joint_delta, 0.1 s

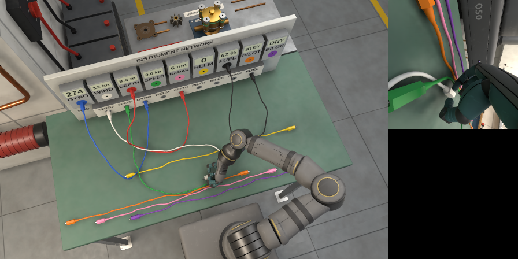R joints 83 77 75 123 -36 70 -159, 323 34 8, 27 59 -76, -95 29 -11, 10, tips 14 23 89, 15 53 90, 6 37 61. Torso joints 580. Base. Camera 71 149 1181, 35 -10 -93, -29 -96 -1

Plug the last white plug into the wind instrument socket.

R476508494475498499501495t500498501i499505502m500500501 B500500500
